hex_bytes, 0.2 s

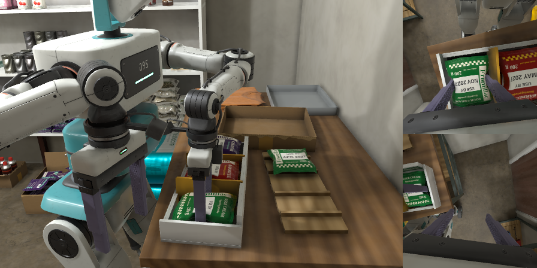R -150 392 497, 0 100 0, -44 0 -90, 97. L -8 502 707, -1 100 0, 15 0 99, 91. Base. Camera 560, -1 40 91, 100 3 0

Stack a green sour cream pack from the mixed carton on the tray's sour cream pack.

8008008008008008003D88008008008008008001DA800800800
